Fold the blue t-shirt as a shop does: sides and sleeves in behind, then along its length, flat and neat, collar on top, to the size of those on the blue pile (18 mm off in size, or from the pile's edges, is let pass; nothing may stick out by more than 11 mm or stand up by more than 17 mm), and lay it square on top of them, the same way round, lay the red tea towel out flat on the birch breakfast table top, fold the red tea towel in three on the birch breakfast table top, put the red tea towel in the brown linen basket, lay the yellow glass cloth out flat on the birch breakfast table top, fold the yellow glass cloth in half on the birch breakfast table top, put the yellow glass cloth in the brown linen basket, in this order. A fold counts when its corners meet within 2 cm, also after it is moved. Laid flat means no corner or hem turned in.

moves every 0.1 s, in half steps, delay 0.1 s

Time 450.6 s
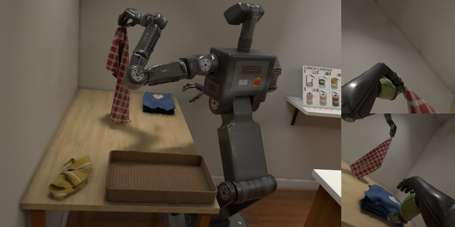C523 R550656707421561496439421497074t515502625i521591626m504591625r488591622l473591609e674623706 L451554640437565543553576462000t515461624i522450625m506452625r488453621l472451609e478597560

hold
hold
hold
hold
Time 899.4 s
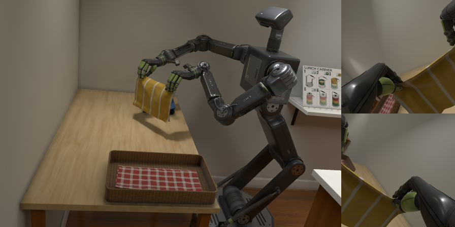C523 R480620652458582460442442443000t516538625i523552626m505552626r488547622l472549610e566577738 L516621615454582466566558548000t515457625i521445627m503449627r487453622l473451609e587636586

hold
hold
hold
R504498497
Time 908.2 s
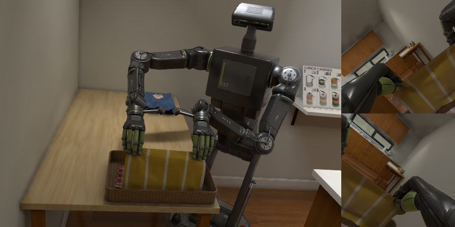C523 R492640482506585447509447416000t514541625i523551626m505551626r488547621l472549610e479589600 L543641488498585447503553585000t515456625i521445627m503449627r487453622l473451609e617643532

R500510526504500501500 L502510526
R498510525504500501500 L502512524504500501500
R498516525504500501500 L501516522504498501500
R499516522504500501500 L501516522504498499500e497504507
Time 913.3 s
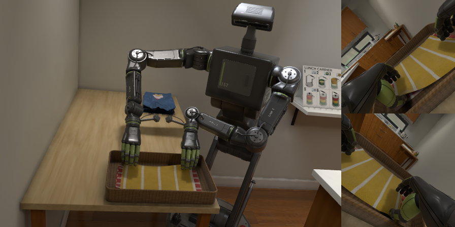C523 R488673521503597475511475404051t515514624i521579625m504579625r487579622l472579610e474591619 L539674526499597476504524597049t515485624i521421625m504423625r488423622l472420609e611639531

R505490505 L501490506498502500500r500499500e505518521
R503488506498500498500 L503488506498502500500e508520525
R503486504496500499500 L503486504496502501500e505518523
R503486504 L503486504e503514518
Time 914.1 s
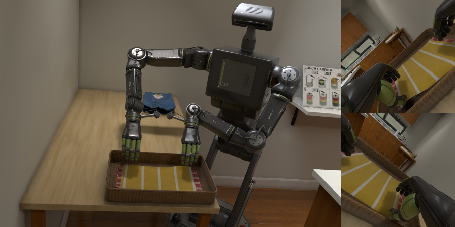C523 R488668523503596472510472405050t515515624i521580625m504579625r487580621l472582609e473590623 L539669528498596472507528596050t515486625i521421625m504421625r487420622l472418609e613644538

R502488502 L502488502e501502506
hold
hold
hold
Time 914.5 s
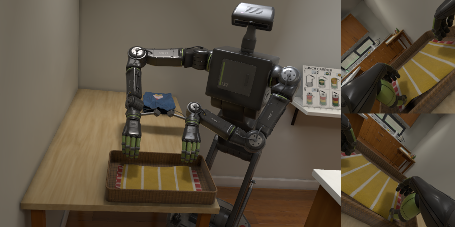C523 R487666523503596471511471405050t515515624i521580625m504579625r487580621l472582609e473589624 L539667528498596471508529595050t515486625i521421625m504421625r487420622l472418609e613645540

hold
hold
hold
R502496502 L500496502
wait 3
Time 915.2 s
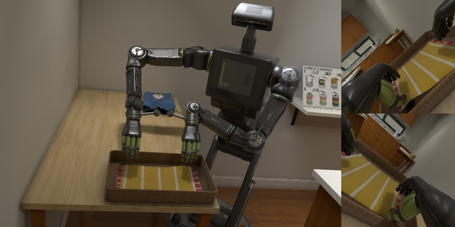C523 R487666523503596471511471405050t515515624i521580625m504579625r487580621l472582609e473589624 L539667528498596471508529595050t515486625i521421625m504421625r487420622l472418609e612645540

R504488497t500488500i500511500m500512500r500512500l500510499 L504490497t500512499i500488500m500488500r500488500l500490499e501502504
R503478492502502500500t500480501i500523500m500522501r500523501l500519495 L505480493500502500500t500524499i500477500m500478501r501482500l500481495e503506506
R502466484502504500500t500476499m500524501l500520493 L508468487502502500500t500524499i500478500m500476501r500478500l500481493e503506508
R501458478504506501500t500483498i500513499m500517500 L511460478504502499500t500516498m500483499l500487494e505506507
R495450468506508501500i500505498r500507499 L516452469504502501500t500507499i500494499m500492499r500492499e507504503
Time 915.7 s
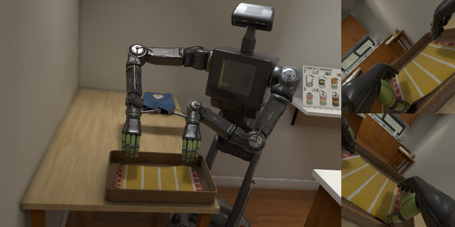C523 R487663521503596472509472405089t515496625i521600626m504599626r487600622l472599605e473586622 L539664527498596472509528595090t515506624i521400626m504401626r488403622l472402606e613646541

R490448459506508499500l500502499 L523450462504502501500r500495499e508504499
R483450454506510499500e513442448 L528450457504502499500e509502495
R477452453506510501500e517452449 L532454457504504499500e511500490
R473458453506508501500e515466453 L532458455504504499500e514498484
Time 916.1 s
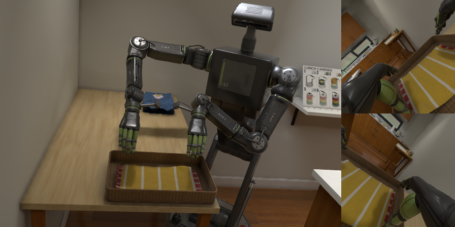C523 R485652513502597476503476403096t515488623i521601626m504607626r487606622l472605602e475574613 L543654519497597475510525596096t515513623i521396625m504394625r487394621l472396602e615647541

R473462451504508501500e513492462 L533464451504502499500e515494478
R475468451504510501500e508516469 L535468446504502499500
R475476453506510499500e508528469 L534474444504502499500
R473478455506508499500e512518460 L534478442502502500500
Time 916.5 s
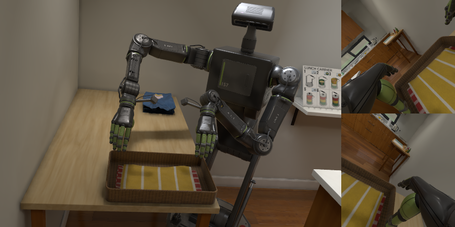C523 R478645503499598480497480402096t515488623i521601626m504607626r487607622l472604602e477571605 L550646508497598479513521597096t515513623i521396625m504394625r487393621l472396602e619646536

R476480457504506501500e516510457 L534480440502502500500
R478482459504506501500e518512457 L532484441504502499500
R480488462504508501500e518518459 L530488445
R481490470502506502500e515518467 L527490452502502500500
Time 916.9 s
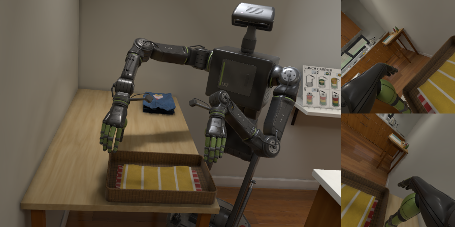C523 R472641493499599484492484402096t515488623i521601626m504607626r487607622l472604602e480575597 L556642496497598481515519597096t515513623i521396625m504394625r487393621l472396602e624644530

R485494478502504500500e516512471 L522492460
R490496485e512510474 L516496471
R497496490e509508480 L512498482
R499494496e504506489 L507498491500500502500
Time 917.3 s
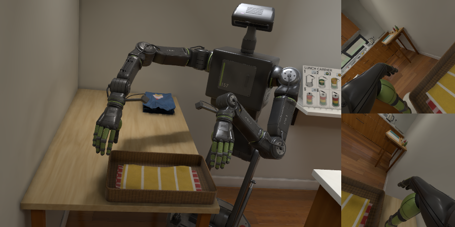C523 R468640488499599486488486402096t515488623i521601626m504607626r487607622l472604602e483577591 L561641487498598483516518597096t515513623i521396625m504394625r487393621l472396602e628643526

R502498500e503506493
Re501506496
hold
L502498502
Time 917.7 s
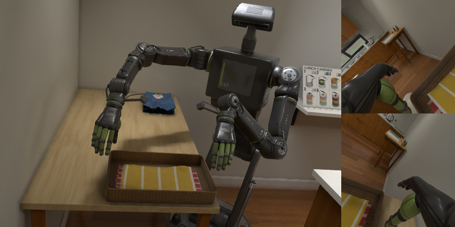C523 R468640487499599486488486402096t515488623i521601626m504607626r487607622l472604602e484577590 L561641485497598483516517597096t515513623i521396625m504394625r487393621l472396602e629642526

R501498504
R492500515
R480502527
R464506542502500500500
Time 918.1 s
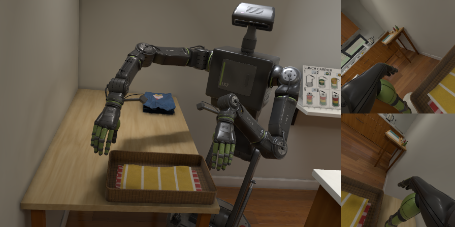C523 R466641488499599486488486402096t515488623i521601626m504607626r487607622l472604602e483578591 L561641485497598483516517597096t515513623i521396625m504394625r487393621l472396602e629642526

R453510553
R446512560502500502500
R448510560502500502500
R450510558502500500500
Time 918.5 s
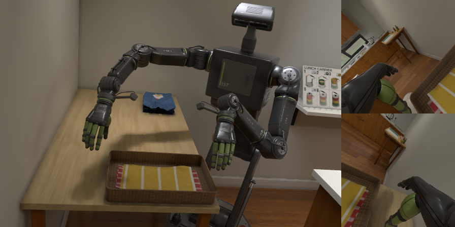C523 R455643500498599487488487402096t515488623i521601626m504607626r487607622l472604602e479581599 L561641486497598483516517597096t515513623i521396625m504394625r487393621l472396602e629642526

R450512556
R448512556502500500500e492512529
R448510558
R448508558502498500500
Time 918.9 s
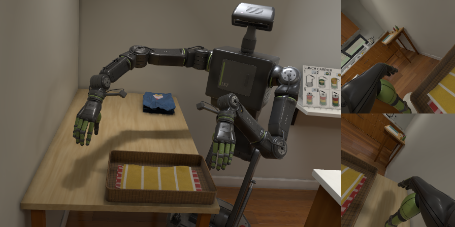C523 R444646512499599489488488401096t515488623i521601626m504607626r487607622l472604602e476584608 L561641485497598483516517597096t515513623i521396625m504394625r487393621l472396602e629642526

R450510558504498499500
R450510556
R450510556
R455510551502500500500
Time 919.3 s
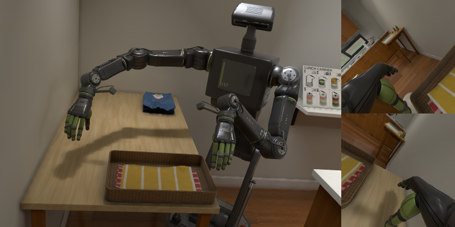C523 R432649524499600490489490401096t515488623i521601626m504607626r487607622l472604602e475588613 L561641485497598483516517597096t515513623i521396625m504394625r487393621l472396602e629643526

R464506544
R474504532
R483502523
R494500511
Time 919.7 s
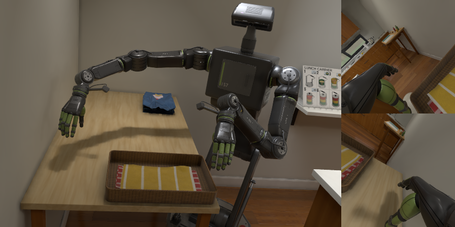C523 R424651532499600491489491401096t515488623i521601626m504607626r487607622l472604602e475591615 L561641485497598483516517597096t515513623i521396625m504394625r487393621l472396602e629643526

R501496504
hold
hold
hold
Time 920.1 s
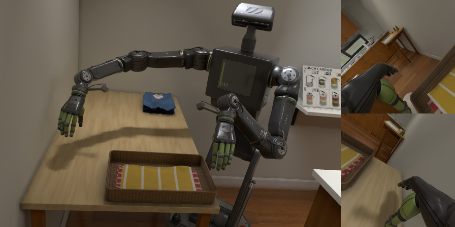C523 R423651533499600491489491401096t515488623i521601626m504607626r487607622l472604602e475591615 L561641485497598483516517597096t515513623i521396625m504394625r487393621l472396602e629643526

hold
hold
hold
hold
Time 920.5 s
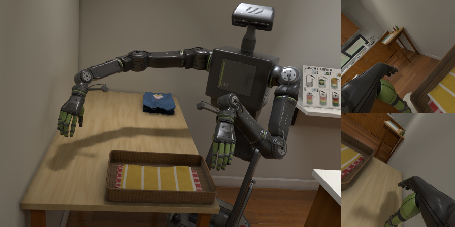C523 R423651533499600491489491401096t515488623i521601626m504607626r487607622l472604602e475591615 L561641485497598483516517597096t515513623i521396625m504394625r487393621l472396602e629643526

done
